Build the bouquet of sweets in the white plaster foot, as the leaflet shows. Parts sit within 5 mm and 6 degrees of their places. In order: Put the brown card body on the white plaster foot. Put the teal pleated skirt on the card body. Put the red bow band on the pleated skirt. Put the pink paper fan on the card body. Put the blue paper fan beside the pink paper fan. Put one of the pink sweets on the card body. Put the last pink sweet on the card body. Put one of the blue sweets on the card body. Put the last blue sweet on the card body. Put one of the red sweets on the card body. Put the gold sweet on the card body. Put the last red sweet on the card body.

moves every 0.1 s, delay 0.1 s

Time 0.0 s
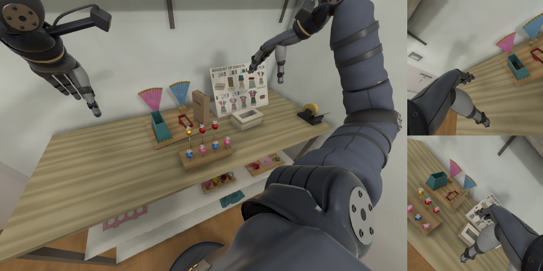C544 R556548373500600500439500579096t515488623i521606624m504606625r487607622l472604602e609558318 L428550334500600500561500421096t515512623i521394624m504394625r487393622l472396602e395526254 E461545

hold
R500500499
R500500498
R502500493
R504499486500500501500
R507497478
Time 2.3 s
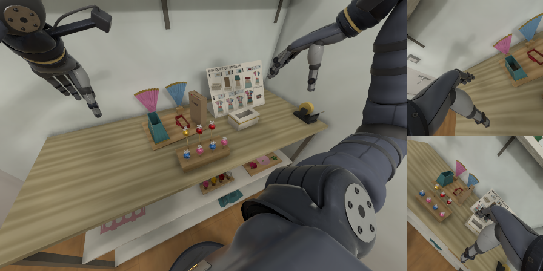C544 R565543350500600500439500579096t515488623i521606624m504606625r487607622l472604602e613563310 L428550334500600500561500421096t515512623i521394624m504394625r487393622l472396602e395526254 E461545

R501500499 L501500500 B500500464
B500500459
R501500500 B500500454
B500500449
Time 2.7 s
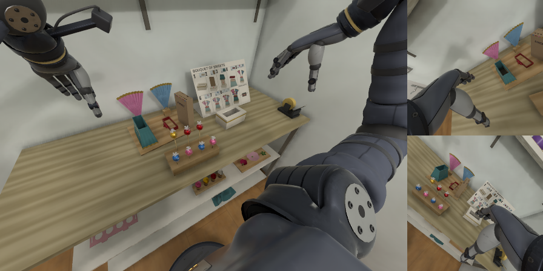C544 R565543350500600500439500579096t515488623i521606624m504606625r487607622l472604602e613563310 L428550334500600500561500421096t515512623i521394624m504394625r487393622l472396602e395526254 E461545

B500500444
L501499500 B500500439
R501500499 B500500435
B500500431
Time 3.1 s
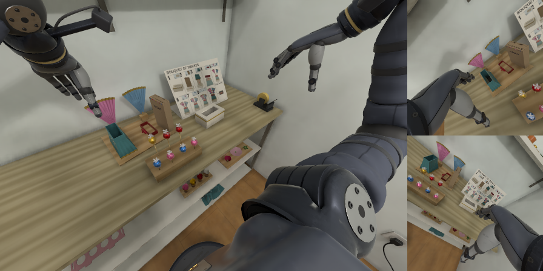C544 R565543350500600500439500579096t515488623i521606624m504606625r487607622l472604602e613563310 L428550334500600500561500421096t515512623i521394624m504394625r487393622l472396602e395526254 E461545

B500500428
B500500425
L500500500 B500500422
B500500420
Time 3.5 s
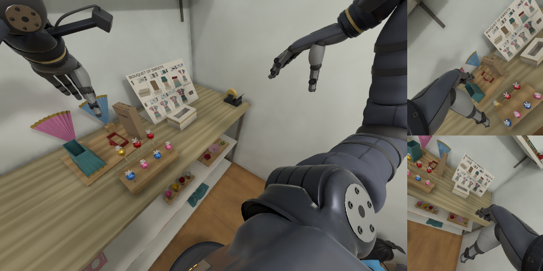C544 R565543350500600500439500579096t515488623i521606624m504606625r487607622l472604602e613563310 L428550334500600500561500421096t515512623i521394624m504394625r487393622l472396602e395526254 E461545

B500500417
B500500416
R501499499 B500500414
B500500413
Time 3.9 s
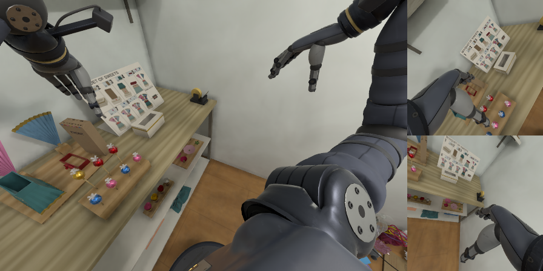C544 R565543350500600500439500579096t515488623i521606624m504606625r487607622l472604602e613563310 L428550334500600500561500421096t515512623i521394624m504394625r487393622l472396602e395526254 E461545

B500500413
B500500413
B500500414
B500500414
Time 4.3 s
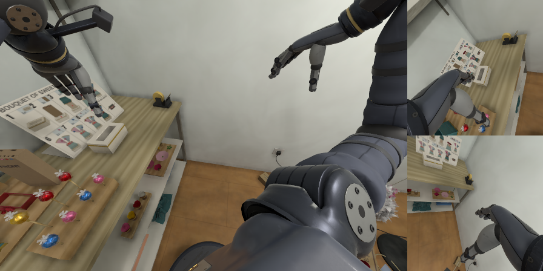C544 R566543350500600500439500579096t515488623i521606624m504606625r487607622l472604602e613563310 L428550334500600500561500421096t515512623i521394624m504394625r487393622l472396602e395526254 E461545

B500500416
B500500417
B500500420
B500500422
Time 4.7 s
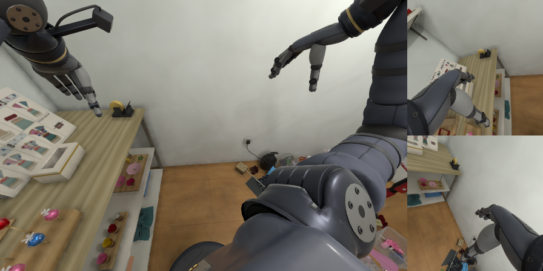C544 R566543350500600500439500579096t515488623i521606624m504606625r487607622l472604602e613563310 L428550334500600500561500421096t515512623i521394624m504394625r487393622l472396602e395526254 E461545

R499500500 B500500425
B500500428
B500500432
B500500436
